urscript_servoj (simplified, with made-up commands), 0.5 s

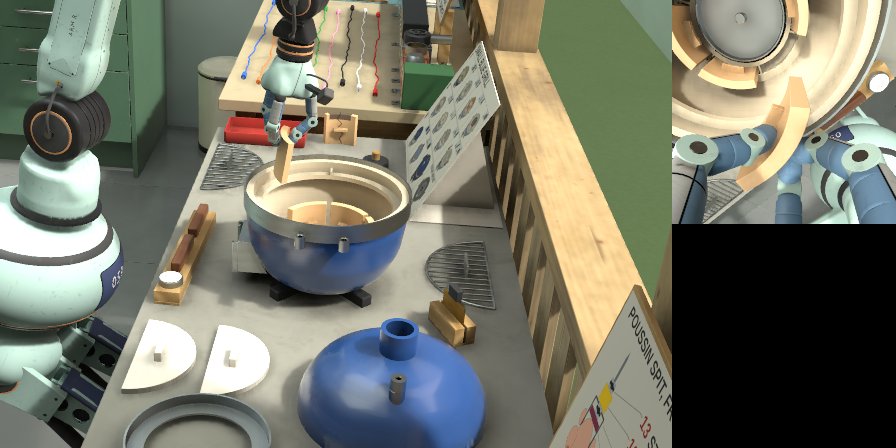R joints 13 -3 102 2 76 152, 354 -83 257, -11 1 -99, -96 -25 10, 4, tips 0 -14 146, 2 8 141, -4 8 143. Torso joints 160. Base. Camera 482 -1634 901, -1 89 -46, 100 5 6
servoj([0.2338, -0.0512, 1.7856, 0.0285, 1.3234, 2.6537])
rq_move(247)
set_thumb([0.000, -0.014, 0.146])
set_index([0.002, 0.008, 0.141])
set_middle([-0.004, 0.008, 0.143])
set_torso([0.160])
set_base([0.000, 0.000, 0.0000])

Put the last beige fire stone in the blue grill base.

servoj([0.2660, 0.0361, 1.8634, 0.0261, 1.1622, 2.8563])
rq_move(199)
set_thumb([0.000, 0.018, 0.124])
set_index([-0.023, -0.013, 0.115])
set_middle([0.023, -0.013, 0.114])
